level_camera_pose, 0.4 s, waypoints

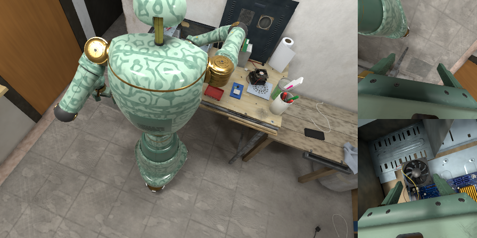R 42 987 992, -43 89 19, 41 0 91, 80. L -387 1100 728, 1 100 -1, -99 1 15, 110. Base. Camera 1934, 7 87 48, 100 -8 0
R511747498457589519541500591080 L403775432501600499401501515110 B500500500

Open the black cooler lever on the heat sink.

R519730495462590520551503586080
